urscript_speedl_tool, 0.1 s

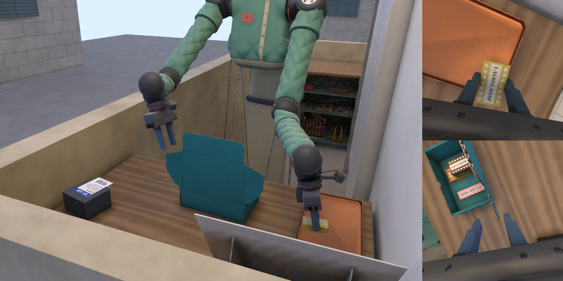R -139 474 1087, 26 95 -17, -55 0 -83, 40. L 331 627 868, 24 97 -7, -24 0 -97, 44. Base. Camera 709, 1 39 92, 100 -2 0

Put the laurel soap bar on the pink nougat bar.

speedl(in_tool([-0.003, -0.003, -0.004, 0.00, 0.00, 0.00]), a=5) # right
rq_move(162) # right
speedl(in_tool([0.003, -0.002, -0.037, 0.00, 0.00, 0.00]), a=5) # left
rq_move(179) # left
set_base([0.000, 0.000, 0.00])
